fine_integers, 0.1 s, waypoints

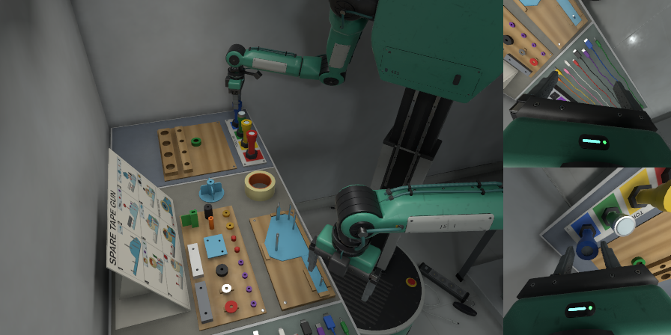R 24 -690 115, -1 0 -100, 90 43 -1, 52. L 652 32 253, 0 0 -100, 0 100 0, 110. Base. Camera 1105 118 929, -62 -42 -66, -57 82 1
2416,-69018,11522,-16740,-26521,113,5205,65155,3151,25330,17,-31391,-36,11000,0,0,0

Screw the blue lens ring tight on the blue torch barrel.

2403,-69064,11633,-6891,-30636,57,5265,65094,3138,25375,17,-31405,-20,11000,-1,-1,-3
